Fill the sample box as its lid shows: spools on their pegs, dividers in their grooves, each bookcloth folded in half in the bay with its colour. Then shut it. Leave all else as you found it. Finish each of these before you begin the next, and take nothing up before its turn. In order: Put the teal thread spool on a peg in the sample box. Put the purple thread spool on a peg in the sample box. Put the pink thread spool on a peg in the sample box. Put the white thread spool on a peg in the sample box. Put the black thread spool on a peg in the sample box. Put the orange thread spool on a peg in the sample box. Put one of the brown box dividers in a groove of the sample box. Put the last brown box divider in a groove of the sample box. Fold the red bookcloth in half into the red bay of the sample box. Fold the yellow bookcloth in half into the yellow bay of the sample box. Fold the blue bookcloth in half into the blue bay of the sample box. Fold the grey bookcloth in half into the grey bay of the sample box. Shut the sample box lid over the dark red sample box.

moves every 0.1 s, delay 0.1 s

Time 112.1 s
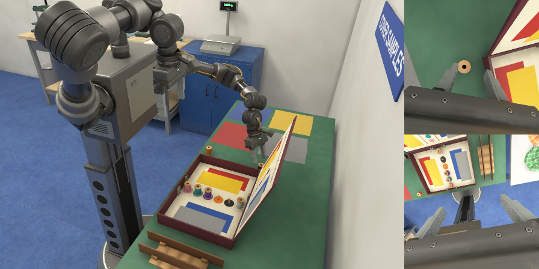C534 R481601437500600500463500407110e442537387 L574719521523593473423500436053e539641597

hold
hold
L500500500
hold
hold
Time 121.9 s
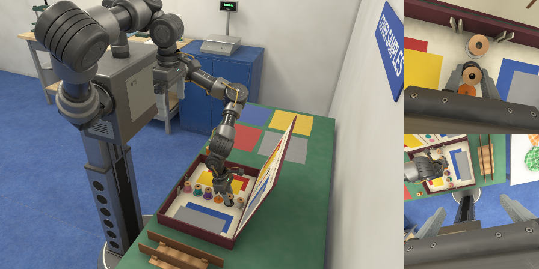C534 R481601437500600500463500407110e442537387 L534733468531594487460500408035e538636524

L500486501
L500481501
L500478500
L500478499
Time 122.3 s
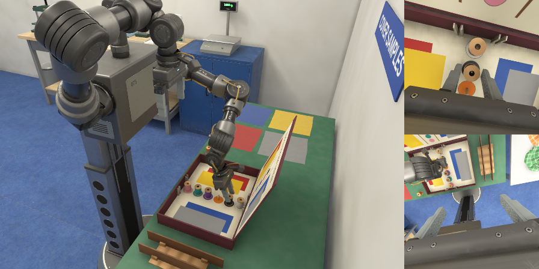C534 R481601437500600500463500407110e442537387 L534727468531594487460500408040e539633524

L500483500
L500488500
hold
L500498500
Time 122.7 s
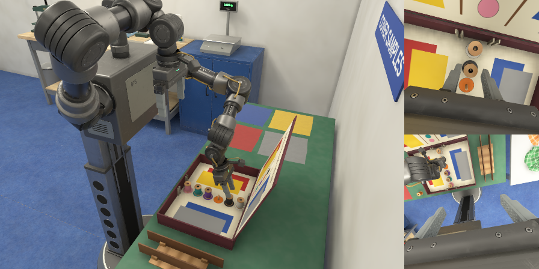C534 R481601437500600500463500407110e442537387 L534721468531594487460500408040e540628524

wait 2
L500498503500500501500
L499496507500499502500
L498493513501497505500
L497490518501495507500
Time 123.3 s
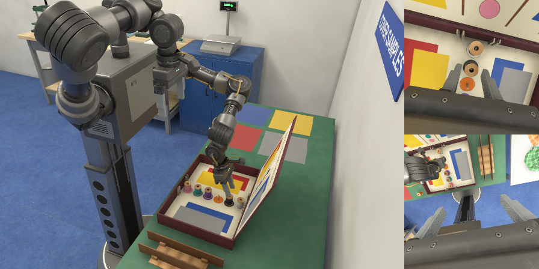C534 R481601437500600500463500407110e442537387 L534720469530595487460500408040e541627525

L496488525501493509500e512481519
L494488533502492511500e513478523
L493489539503492512500e514482531
L491492542503492512500
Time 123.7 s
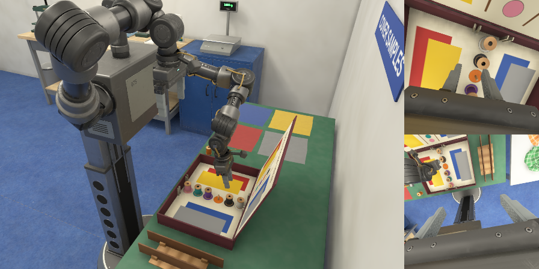C534 R481601437500600500463500407110e442537387 L532715478520598491468497405040e545621532

L491496544502492511500
L491499547502492511500
L491500548502493510500
L490500547502493510500
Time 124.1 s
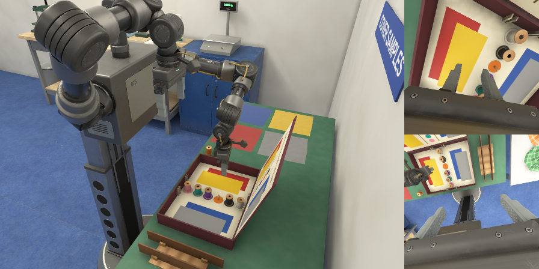C534 R481601437500600500463500407110e442537387 L528713496505600495480496402040e550620549

L490500547502493510500
L491500546502493511500
L491500546502493511500
L491500546502493510500e495498547
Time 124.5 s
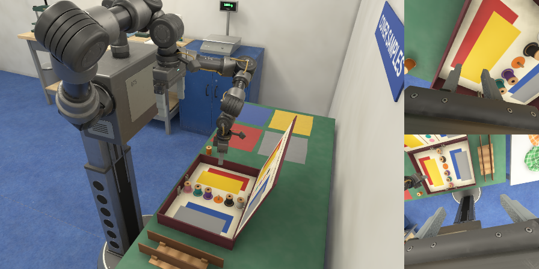C534 R481601437500600500463500407110e442537387 L524713515492600497490496401040e551621569

L490501545502494509500e493498546
L490502542502495508503e491500544
L489504539501495507500e489502540
L489506537501496506507
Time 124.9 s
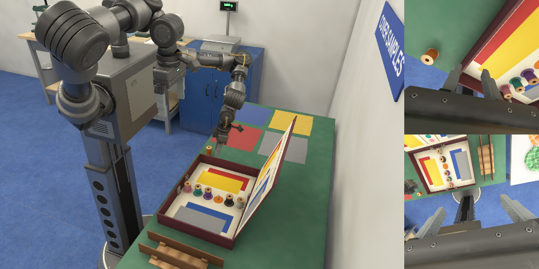C534 R481601437500600500463500407110e442537387 L521714533479598498499498400040e548620587

L488508535501497504500
L488510532501498503504
L488511531501498503500
L488510529501498503500
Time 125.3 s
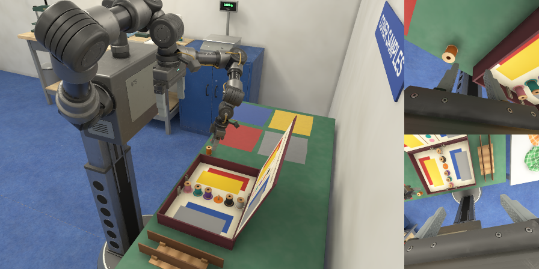C534 R481601437500600500463500407110e442537387 L516717547473596498504499400051e543622601

L490508525
L492507520500499501503
L495505514500499501500
L497503509
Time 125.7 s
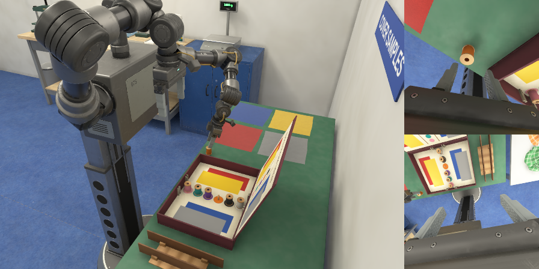C534 R481601437500600500463500407110e442537387 L512720557470596498506499400054e538624611

L498502504
L499501501
hold
hold
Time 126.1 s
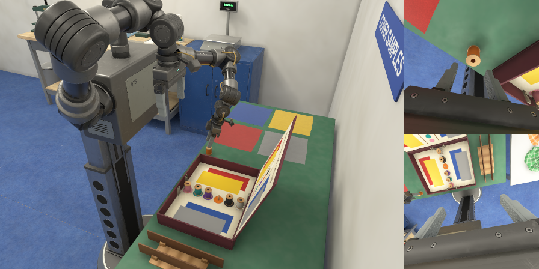C534 R481601437500600500463500407110e442537387 L511721559470595498506500400054e536624613

L500502500
L499506500
L498511499500500501500
L498515499501500501496
L498517500
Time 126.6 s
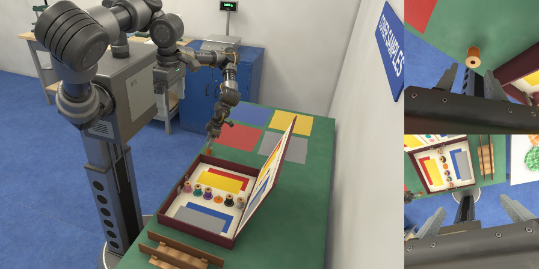C534 R481601437500600500463500407110e442537387 L510724559469595498506500400054e536625612

L499518500500499500493
L500517500
L500516500500500500493e501507495
L499512500
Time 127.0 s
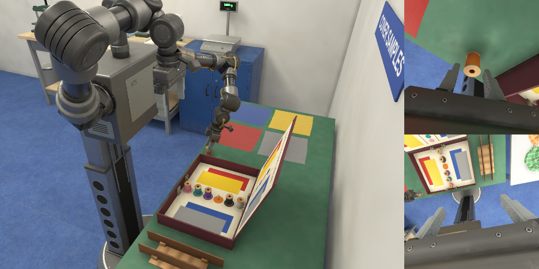C534 R481601437500600500463500407110e442537387 L510731559469595498507500400047e536630611

L500508500
L500504500
L500502500
hold
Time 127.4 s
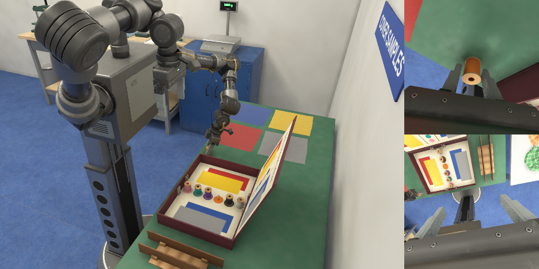C534 R481601437500600500463500407110e442537387 L510734559468595498507500400040e537632609

L500500500500500500492
hold
hold
hold
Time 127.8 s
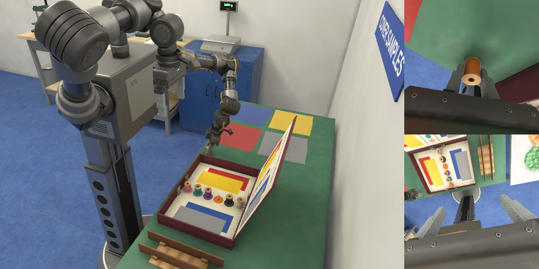C534 R481601437500600500463500407110e442537387 L510735559469595498507500400032e537632609

L500500500500500500492
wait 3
L500500500500500500492
hold
hold
L500497500
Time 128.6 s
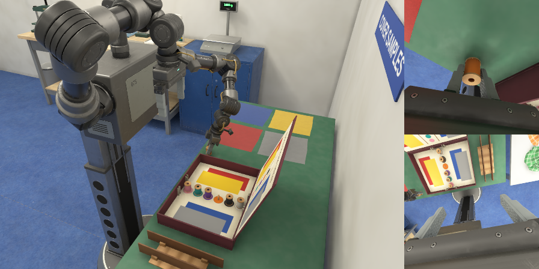C534 R481601437500600500463500407110e442537387 L510735559468595498507500400031e537632609

L501493500
L502486499
L502481499
L503474498
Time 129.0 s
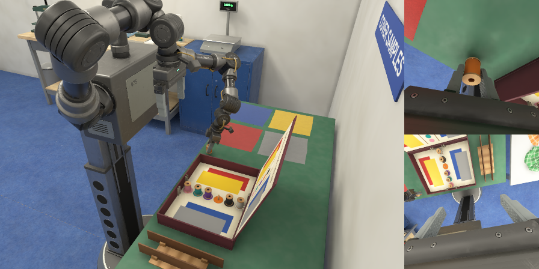C534 R481601437500600500463500407110e442537387 L511731559469595498507500400031e537630610

L504469497500500499500
L505468493
L504471489
L505478480500501500500
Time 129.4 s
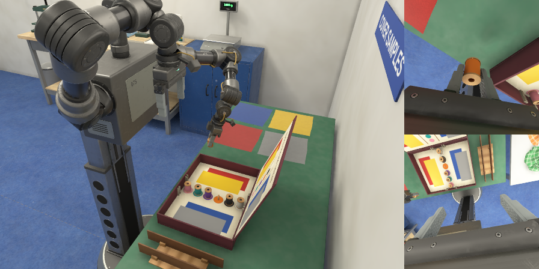C534 R481601437500600500463500407110e442537387 L512719557470595498507500400031e538624611

L506483472e515490474
L507490463500502500500e519493462
L506495456500502501500e519498456
L505498452500502500500
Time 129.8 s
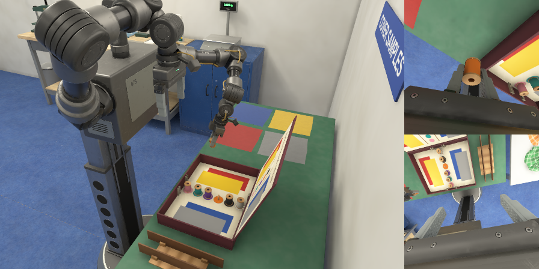C534 R481601437500600500463500407110e442537387 L515713545470595498505500400031e543620602

L505499452500502500500
L504500452
L503501452499502500500
L502501450499502500500
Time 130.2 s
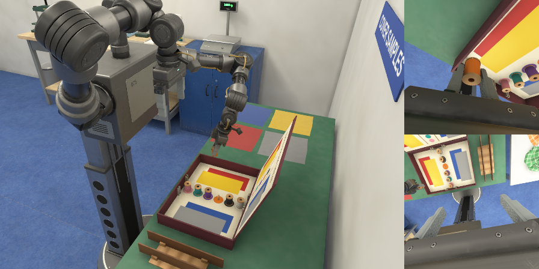C534 R481601437500600500463500407110e442537387 L517713526469595500502500400031e549621582

L502501451500502500500
L503501451500502500500
L503501451500502500500
L503501451500502499500e496499451
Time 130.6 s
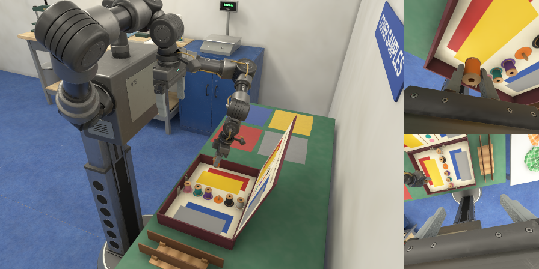C534 R481601437500600500463500407110e442537387 L518713506469595500499500400031e551623563

L502501451499502499500e494498451
L502501452499502499500
L502502454
L502504460500501500500
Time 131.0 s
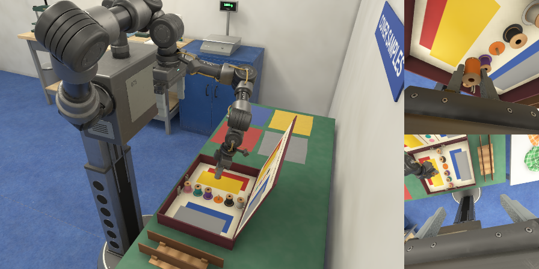C534 R481601437500600500463500407110e442537387 L519714487469595501496500400031e548623543

L502507467500501500500
L502510477500501500500
L501512484
L501513492
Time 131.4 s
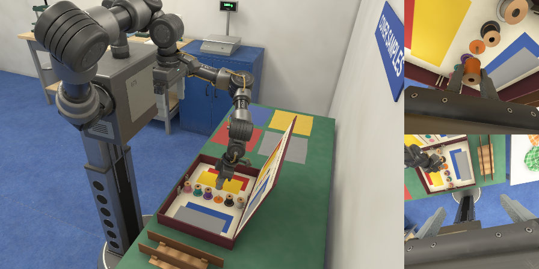C534 R481601437500600500463500407110e442537387 L520717474469595502495500400031e544624529

L500512497
L500509500
L500505500
L500502500
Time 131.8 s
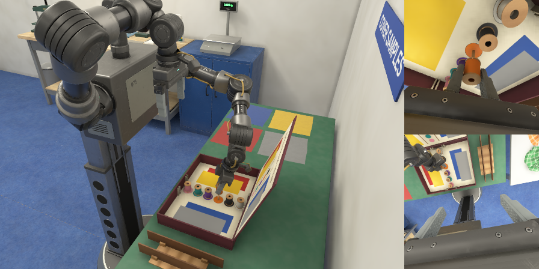C534 R481601437500600500463500407110e442537387 L520721473469595502495500400031e542627526

hold
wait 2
L500501501
L500502501
L500504501500501500500
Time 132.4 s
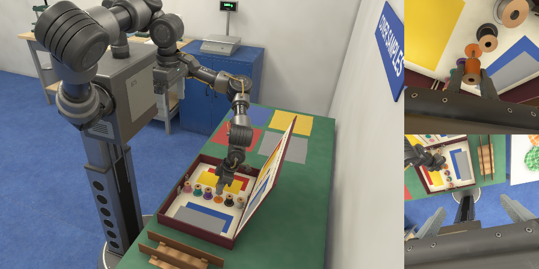C534 R481601437500600500463500407110e442537387 L520722473469595502495500400031e542628526

L499505501
L499506501
L499506500
L500506500
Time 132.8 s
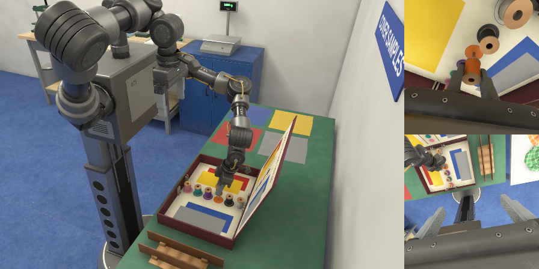C534 R481601437500600500463500407110e442537387 L520724473469595502494500400031e541629526

L500506500
L500506500
L500506500
L500506500
